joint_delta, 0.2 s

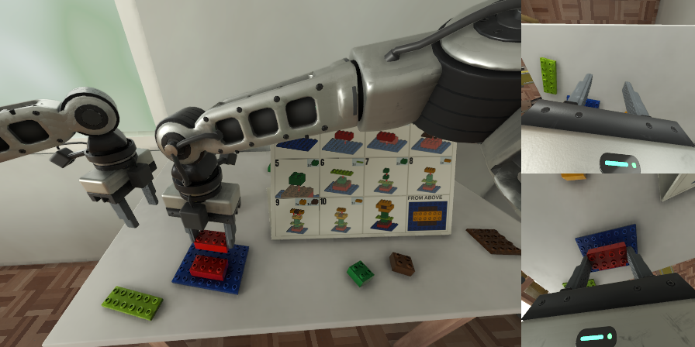R joints 115 -10 -107 85 -62 73 90, 342 127 805, -1 0 -100, -5 -100 0, 62. L joints 99 68 -89 116 97 -97 -45, 382 292 819, 1 0 -100, 100 -5 1, 55. Torso joints 218. Base. Camera 128 10 1109, 82 9 -57, 11 -99 0

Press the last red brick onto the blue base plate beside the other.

R493496493501493490503490 B500500500
